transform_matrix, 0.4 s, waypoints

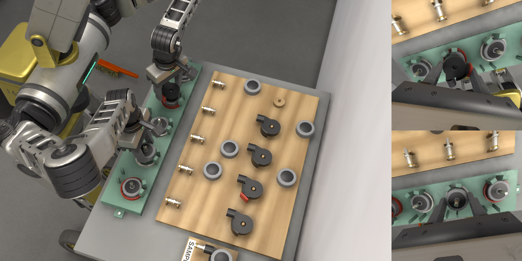R 281 -75 69, 21 1 -98, 5 -100 0, 51. L 272 128 78, 0 0 -100, -49 -87 0, 63. Base. Camera 610 -626 1174, -17 50 -85, 95 32 0
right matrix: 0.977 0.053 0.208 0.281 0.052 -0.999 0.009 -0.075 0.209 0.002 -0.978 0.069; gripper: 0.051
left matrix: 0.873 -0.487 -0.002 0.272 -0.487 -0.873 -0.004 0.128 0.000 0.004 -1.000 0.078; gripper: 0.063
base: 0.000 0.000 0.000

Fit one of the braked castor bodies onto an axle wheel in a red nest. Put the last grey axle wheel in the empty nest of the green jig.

right matrix: 0.976 0.053 0.210 0.281 0.052 -0.999 0.013 -0.075 0.210 -0.002 -0.978 0.050; gripper: 0.039
left matrix: 0.869 -0.495 -0.002 0.272 -0.495 -0.869 -0.004 0.128 0.000 0.005 -1.000 0.059; gripper: 0.048
